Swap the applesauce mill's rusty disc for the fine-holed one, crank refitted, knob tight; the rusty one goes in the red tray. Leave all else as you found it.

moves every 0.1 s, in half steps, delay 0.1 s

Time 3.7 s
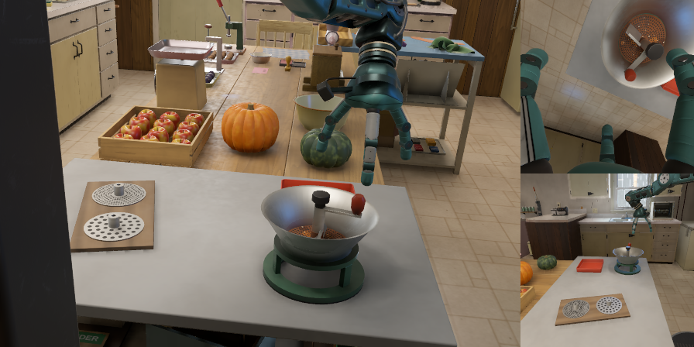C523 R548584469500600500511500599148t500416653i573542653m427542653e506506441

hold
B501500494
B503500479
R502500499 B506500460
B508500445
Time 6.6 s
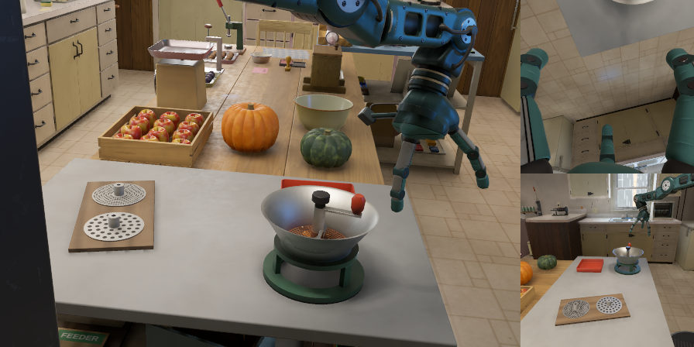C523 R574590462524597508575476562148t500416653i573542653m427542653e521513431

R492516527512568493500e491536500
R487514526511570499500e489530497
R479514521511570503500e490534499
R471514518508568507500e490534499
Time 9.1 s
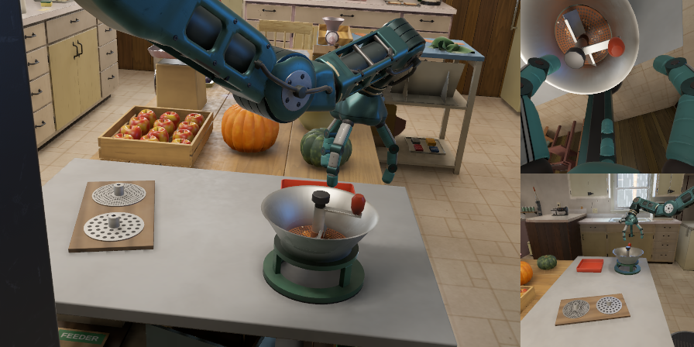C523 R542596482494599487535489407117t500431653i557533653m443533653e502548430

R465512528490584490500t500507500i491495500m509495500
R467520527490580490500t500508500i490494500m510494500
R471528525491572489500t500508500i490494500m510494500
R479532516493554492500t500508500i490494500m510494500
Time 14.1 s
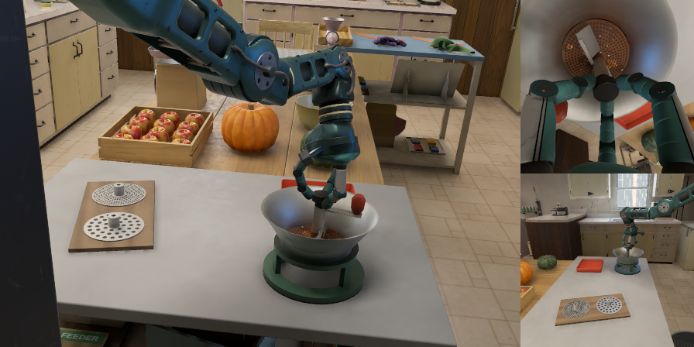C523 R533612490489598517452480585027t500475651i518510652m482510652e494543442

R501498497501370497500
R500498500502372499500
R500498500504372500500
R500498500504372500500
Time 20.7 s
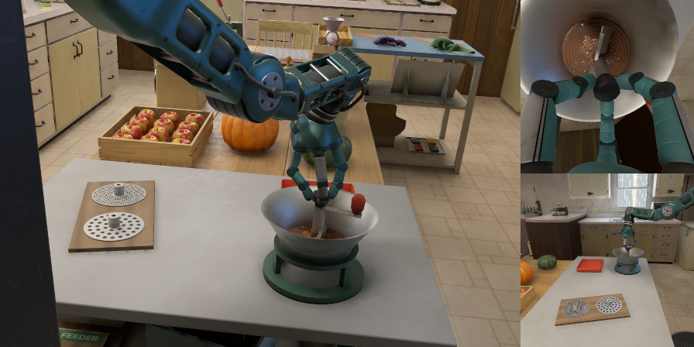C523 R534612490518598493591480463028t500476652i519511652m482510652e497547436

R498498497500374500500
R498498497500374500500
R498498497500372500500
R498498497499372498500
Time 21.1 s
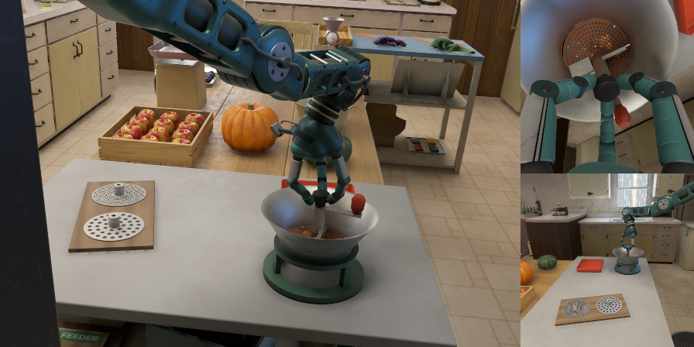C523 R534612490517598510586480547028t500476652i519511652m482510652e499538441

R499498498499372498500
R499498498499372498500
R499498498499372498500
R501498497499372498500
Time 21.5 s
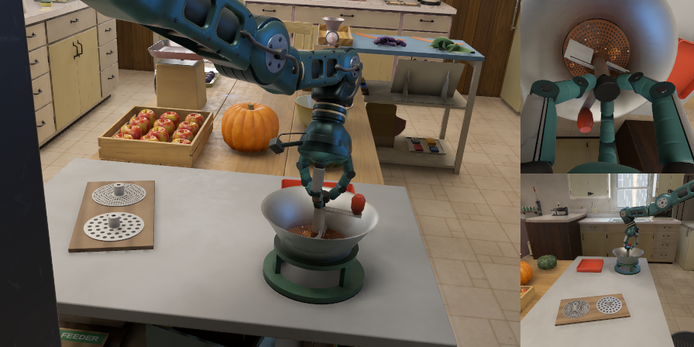C523 R534612490503598519517480597028t500476652i519511652m482511652e498536444

R502500499501372497500
R500498500502372499500
R500498500502370499500
R500500500501370497500
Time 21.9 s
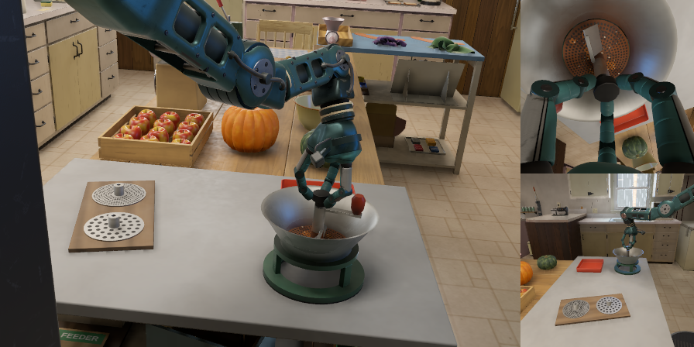C523 R533612490486598514436480574028t500476652i518511652m481511652e493544441

R500500500501372497500
R500498500502372499500
R498498501503372501500
R498500501504376500500
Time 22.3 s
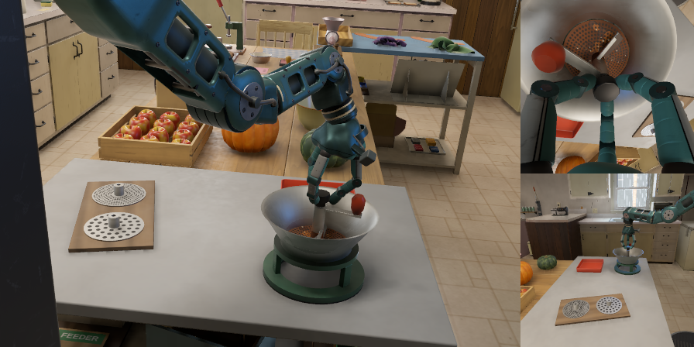C523 R533612490480598498402480496028t500476652i518511652m482511652e490551436

R498500501504396500500i477485485m523486486
R500498500503424498500i477485485m522486486
R500500500502456499500i477485485m522486486
Ri477485485m522486486
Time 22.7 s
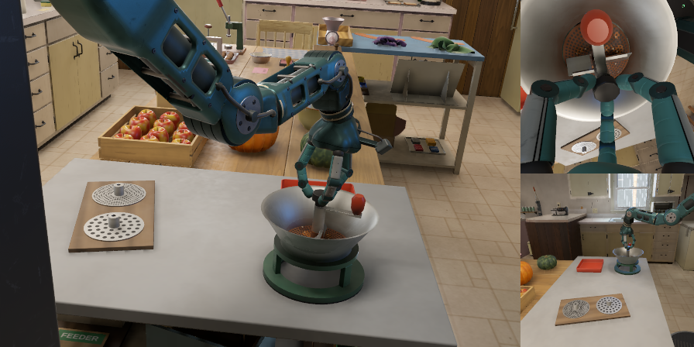C523 R533612490486598487425481437028t500475652i518511652m482511652e489555433

Ri477485485m522486486
Ri477485485m522486486
Rt500515494i482488490m517489491
R500498500503504501500t500505498i494496497m506496497
R500496500501506502500t500499500i501500500m499500500
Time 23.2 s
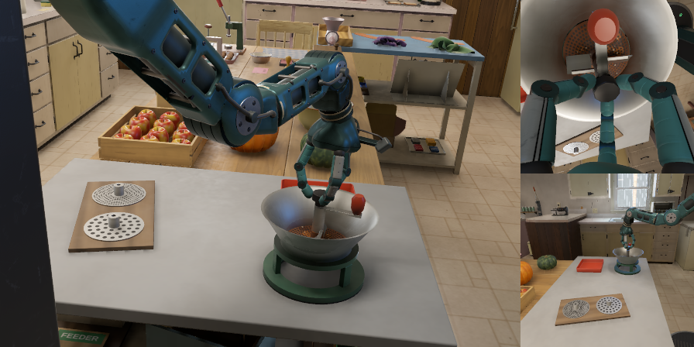C523 R533612490486598487427481434028t500475652i519511652m482511652e490555433

R500494500500510500500t500499500
R500494500500516500500t500499500i501501500m499501500
R500494500502534499500t500499500i502501500m499501500
R502494499502556499500t500495500i506503500m494503500
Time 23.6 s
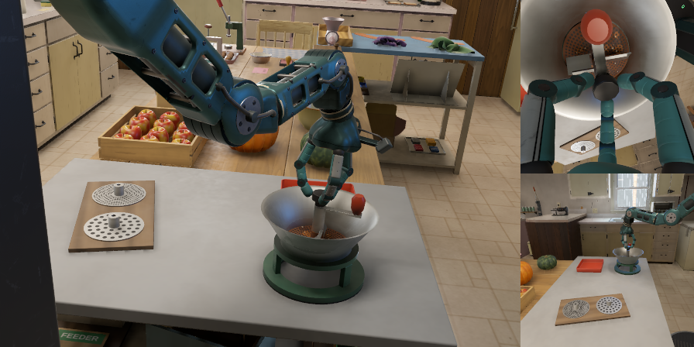C523 R533611490484598488422480441033t500472652i520512653m480512652e489555433

R499496498500586500500t500494500i506504500
R499498498498610501500t500497500m495503500
R500500500500624500500t500501500
R502500499500626500500
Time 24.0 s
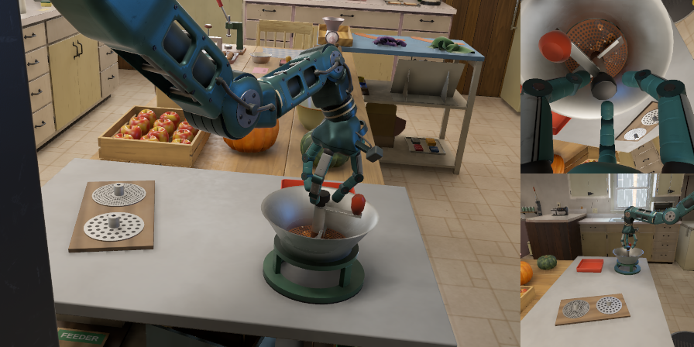C523 R533610489480598500402480500045t500468653i526515653m474515653e489553435

R499500498500628500500t500501500
R500498500500628500500
R497500499497628499500
R499500498498626501500
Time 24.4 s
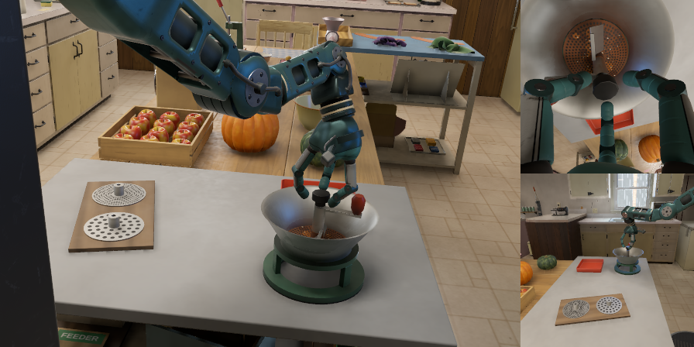C523 R533611490488598516439480577045t500469652i527515653m473516653e492547439

R498500501500626500500
R500498500500626500500
R499498498498628501500
R499498498500628500500
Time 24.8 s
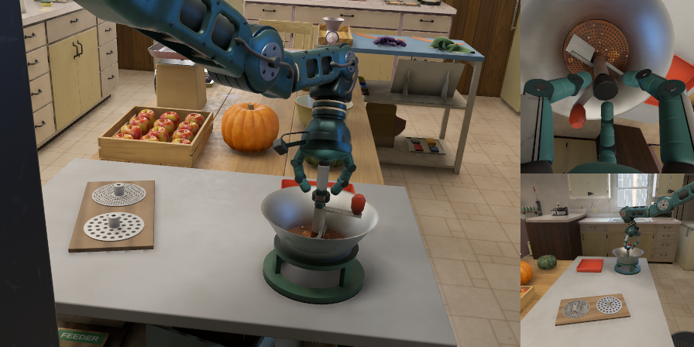C523 R533610490506598518533481593045t500469652i527515653m473516653e497537443

R498500501500626500500
R498500501500626500500
R501500502501628502500
R501502502501628502500
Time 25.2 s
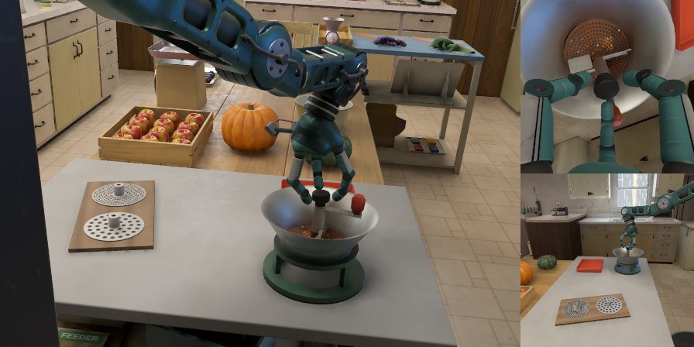C523 R533610490518598508588480543045t500469652i527515653m473516653e499537442

R501500502500628500500
R500500500500628500500
R500500500500626500500
R500500500501626502500
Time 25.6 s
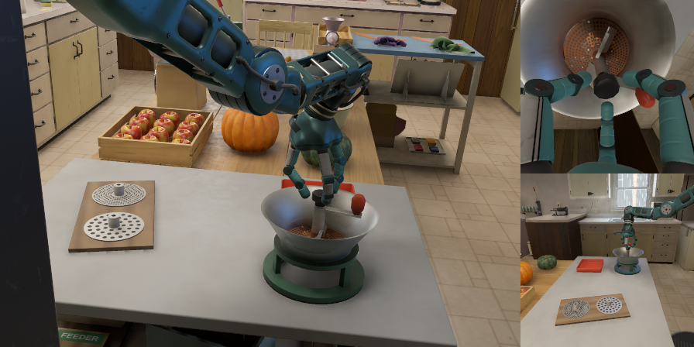C523 R533610490518598492588480458045t500469652i527515653m473516653e497545437

R501500502501628502500
R502502499500628500500
R502504499499628498500
R500506500500622500500
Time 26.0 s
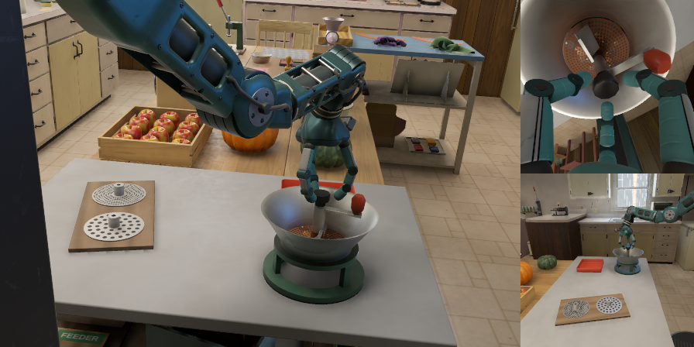C523 R534611489502598480511480403045t500469652i527515653m473516653e493553432

R501506502502602499500
R501504502502576499500
R498504501500542500500
hold
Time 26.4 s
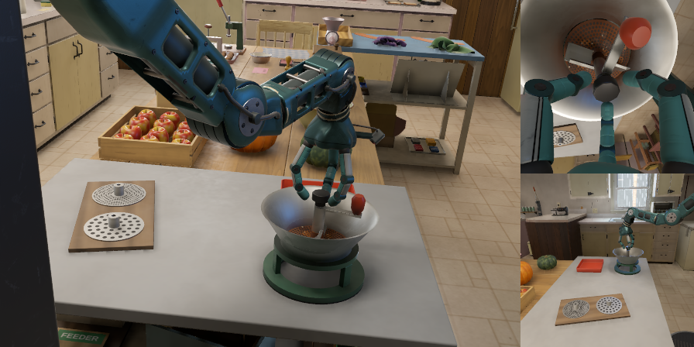C523 R534612490492598483459481411045t500469652i527515653m473516653e491555432

hold
hold
R499498498500498500500t500505500i495497500m504497500
R499498498500496500500
R500500500500494500500t500505500i495497500m505497500
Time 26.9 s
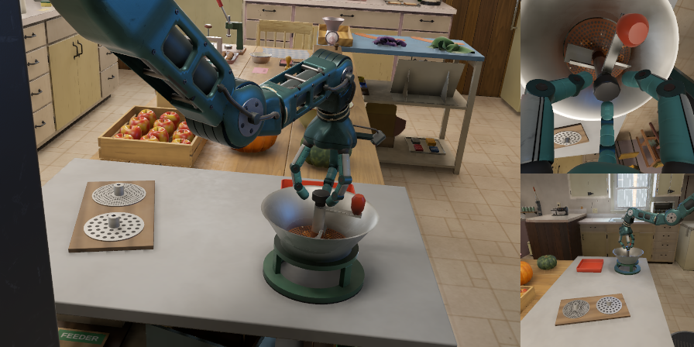C523 R533612490491598483457481412040t500472652i525514653m475514653e491555432

R500500500500494500500i495497500m505497500
R500500500500492500500t500500499i495497500m505497500
R499500498500488500500t500499500i495497500m505497500
R499500498500470500500t500501500i498499499m501499500
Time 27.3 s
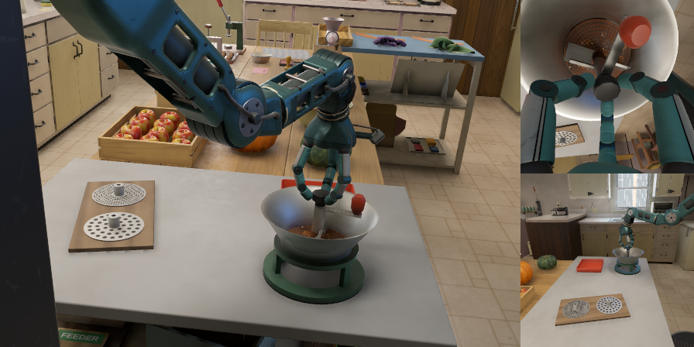C523 R533612490492598483462481409032t500473652i520512653m480512653e491555432

R498500501500446500500t500510497i489494494m509495495
R498502501500414500500t500517493i481489489m518490490
R498500501500388500500t500522490i476486484m523486485
R497500499500376500500t500520491i476486485m522487486
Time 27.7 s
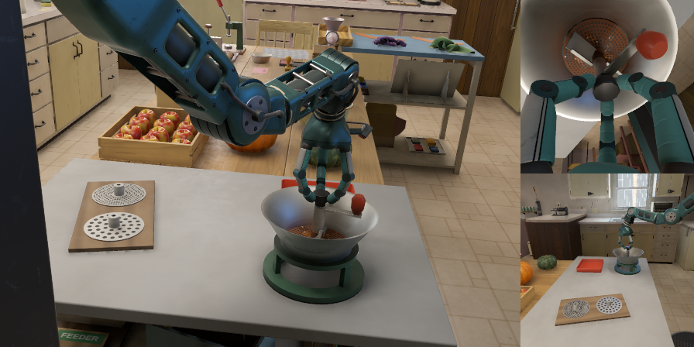C523 R533612490501598481506481402028t500475652i518511652m482510652e492554432

R497500499500372500500
R497498499500372500500
R496498497500372500500
R496498497498372501500
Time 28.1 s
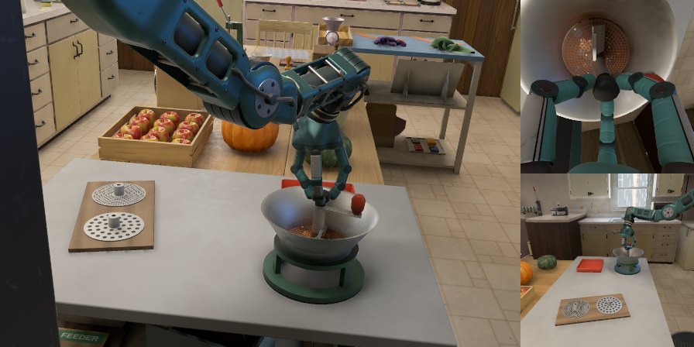C523 R534612490516598489580481443028t500475652i518511652m482510652e496549434

R496498497498372501500
R496498497498374501500
R498498497499374498500
R498498497499372498500
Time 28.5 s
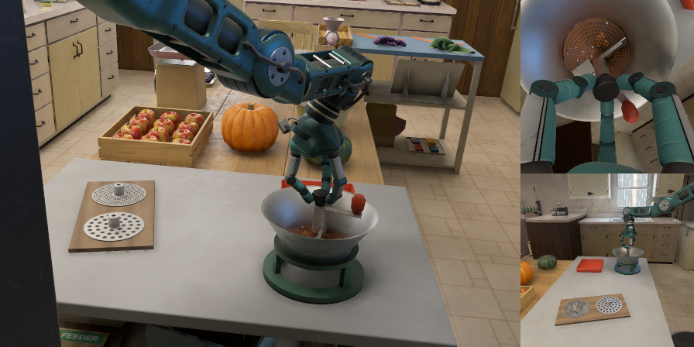C523 R534612490517598508591481537028t500475652i518511652m482510652e499537441

R498498497499372498500
R498498497499372498500i477485486m521487487
R498498497499372498500i477485486m522486487
R500498496499370498500i477485486m522486487
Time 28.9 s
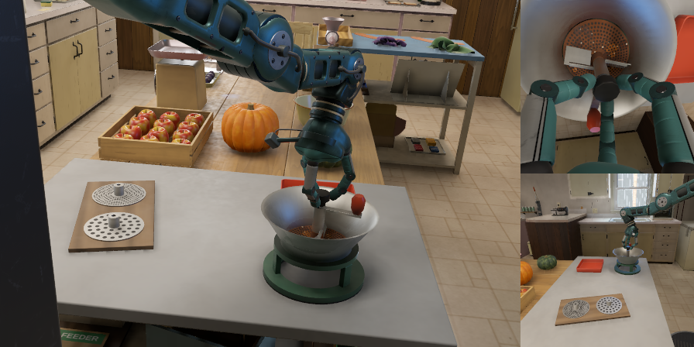C523 R534612490507598518539480590028t500475652i518511652m482510652e499535444

R501498497501372497500i477485486m522486487
R501500497501372497500i477485485m522486486
R501500497501372497500i477485485m522486486
R501498497501372497500i477485486m522486487
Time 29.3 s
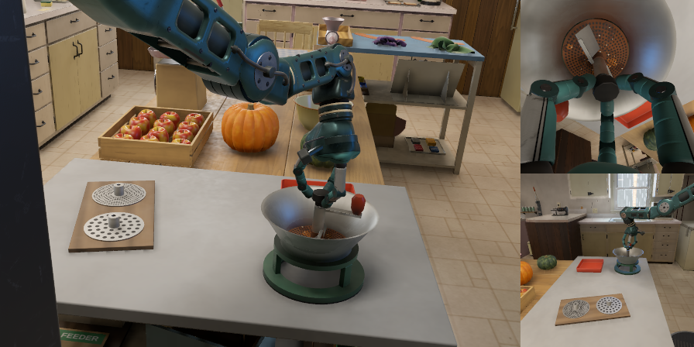C523 R533612490490598517454480586028t500475652i518510652m482510652e494542442

R502498499501370497500i478485486m522486487
R500498500501372497500i478485486m522486486
R500496500502372499500i478485486m522486487
R500496500503370498500i478485486m521486486
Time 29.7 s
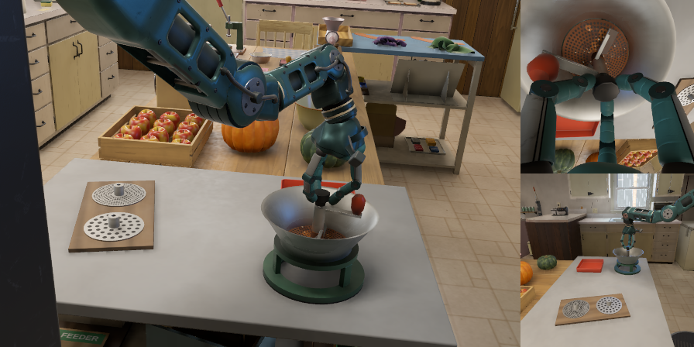C523 R533611490480598500402480507028t500475652i518510652m482510652e490551436

R500494500503376498500i478485486m521486486
R500492500503396498500i478485486m521486486
R500492500502424499500i478485486m521486487
R500492500503458501500i478485486m521486487
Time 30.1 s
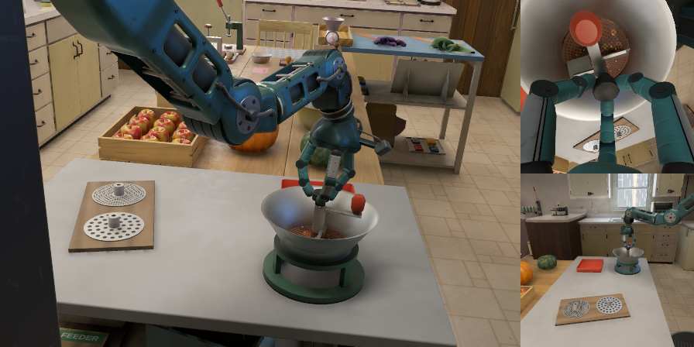C523 R533611490484598488420480444028t500475652i518510652m482510652e489555433

Ri478485486m521486487
Ri478485486m521485487
R502492499502500499500i478484486m521485487
Ri478484486m521485487
Ri478484486m521485486
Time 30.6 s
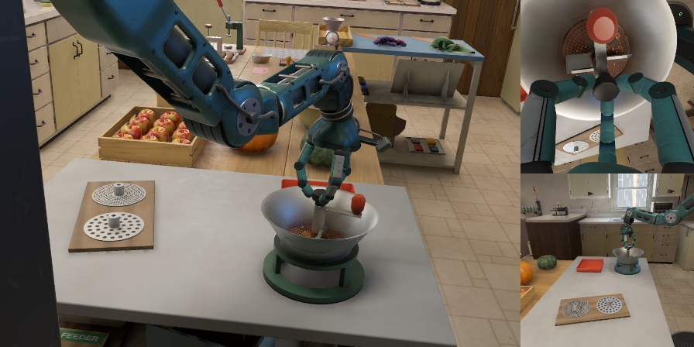C523 R533611490485598487428480434028t500475652i518510652m482510652e489555432

Rt500515494i483488490m516488491
R500490500502504499500t500505498i494496497m506496497
R500490500502506499500t500499500i501500500m499500500
R503488501502510499500t500499500
R503488501500516500500t500499500i501501500m499501500
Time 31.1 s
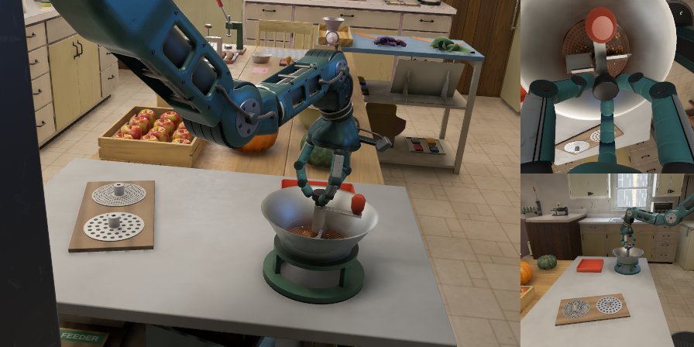C523 R533611490485598487426481435030t500473652i519511653m481511652e489556432

R503490501500534500500t500499500i502501500m498501500
R500494500500556500500t500495500i506504500m494503500
R500500500500586500500i507504500m494504500
R501502497500612500500t500498500
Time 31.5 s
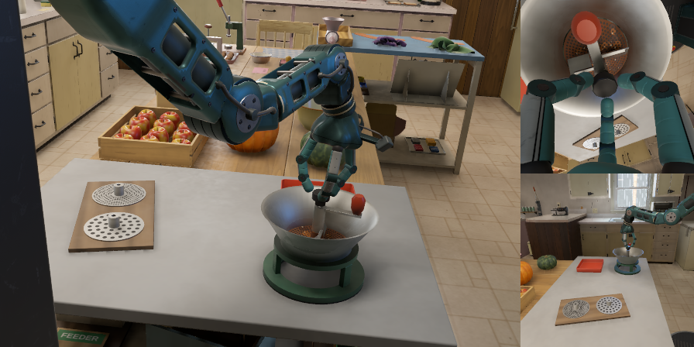C523 R533609490482598492411480460039t500469653i523513653m477513653e489554434

R501502497499626498500t500501500
R499502498499626498500t500501500
R498502501499626498500
R500502500499626498500
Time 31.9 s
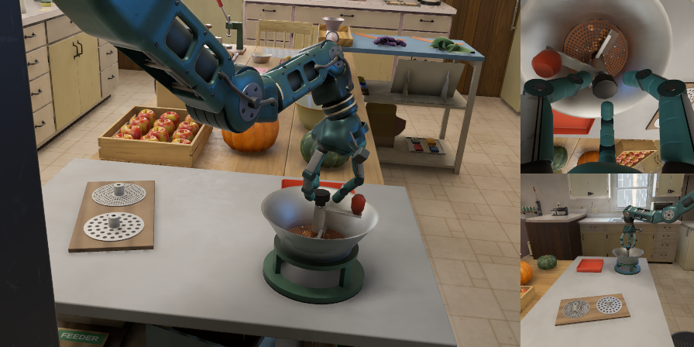C523 R533610489482598507407480532045t500469653i527515653m474515653e490551437

R500502500499628498500
R500502500498628501500
R500500500498628501500
R498498501498626501500
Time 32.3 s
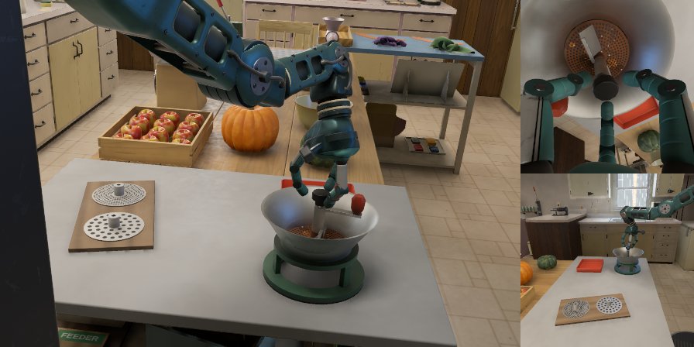C523 R533610490494598518468481593045t500469653i527516653m473515653e494542442

R497498499498626501500
R499498498498628501500
R499500498498628501500
R500500500500628500500
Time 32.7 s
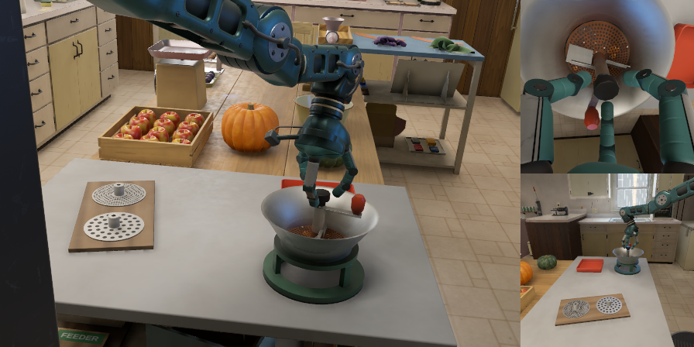C523 R533610490509598515552482583045t500469653i527516653m473515653e499532445

R500500500500626500500
R500500500500626500500
R499500503501628497500
R501500502499628498500
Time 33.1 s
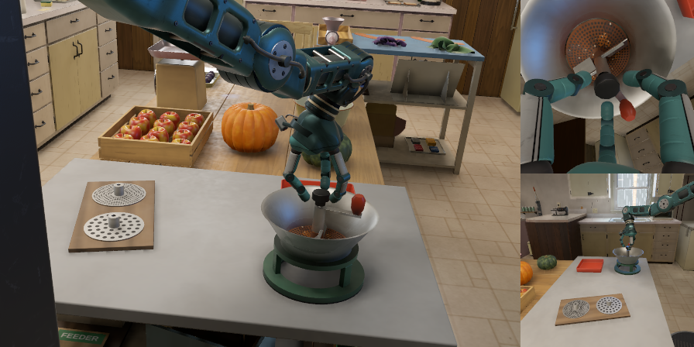C523 R533610490518598502598482511045t500469653i527516653m473515653e499539440

R500500500500626500500
R501500502500626500500
R500502500500628500500
R501500502500628500500
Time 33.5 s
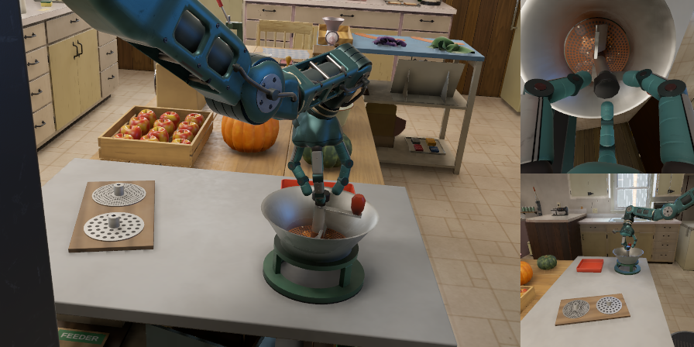C523 R533610490512598485562481424045t500469653i527516653m473515653e495550434

R502504499499628498500
R500506500499622498500
R500506500502602499500
R501504502502576499500
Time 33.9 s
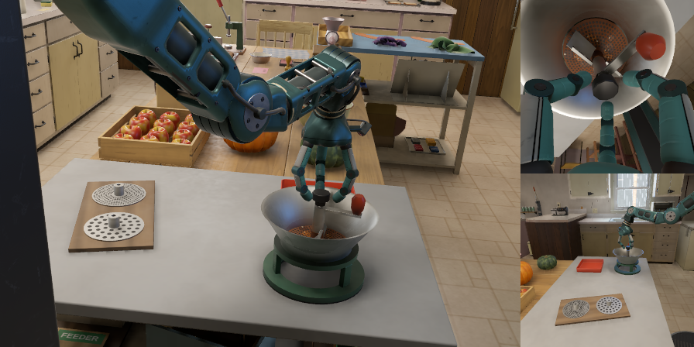C523 R534611489498598480490480402045t500469653i527516653m473515653e492554432

R500504500500542500500
hold
hold
hold
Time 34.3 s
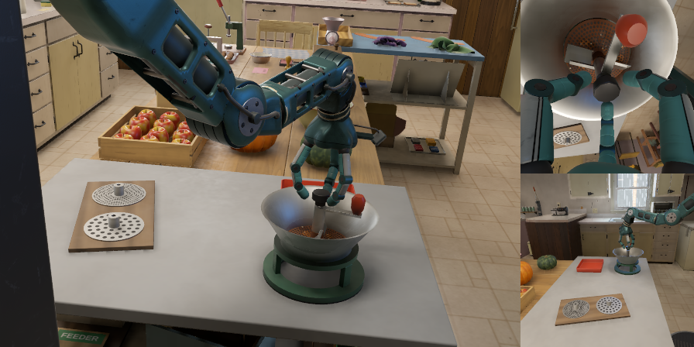C523 R533611490491598483457481412045t500469653i527516653m473515653e491555432

R499500498500498500500t500505500i495497500m505497500
R499500498500496500500
R500500500500494500500t500505500i495497500
R500498500500494500500i495497500m505497500
R500498500500492500500t500500499i495497500m505497500
